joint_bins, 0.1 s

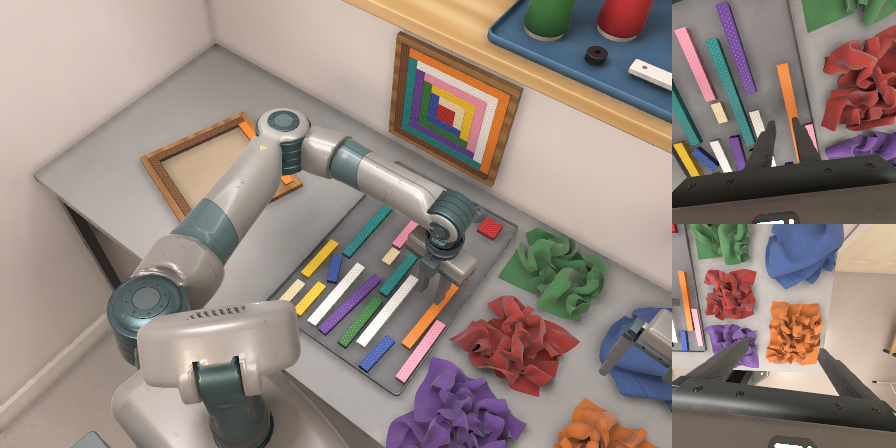R joints 108 58 -86 112 -74 104 -124, 520 -336 281, 0 0 -100, 0 -100 0, 128. L joints 83 26 -89 107 83 -90 83, 552 68 60, 0 1 -100, 2 -100 -1, 31. Torso joints 637. Camera -31 -240 1172, 42 41 -81, 70 -72 -1

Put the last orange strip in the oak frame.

128 128 128 128 128 128 128 255 128 127 128 128 127 128 130 61 128
